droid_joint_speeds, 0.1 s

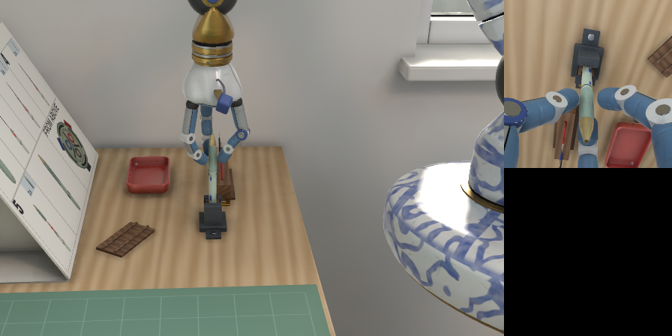R joints -2 31 29 104 -20 49 20, 475 191 128, 1 0 -100, 93 36 1, 20, tips 0 -18 146, 16 9 146, -15 9 146. Torso joints 532. Camera -218 1006 616, 54 -72 -43, -79 -61 2

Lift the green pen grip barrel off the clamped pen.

[-0.29, -0.06, -0.40, -0.02, 0.33, -0.02, 1.80, 0.86, 0.000, 0.000, 0.000, 0.000, 0.000, 0.000, 0.000, 0.000, 0.000, -0.001]
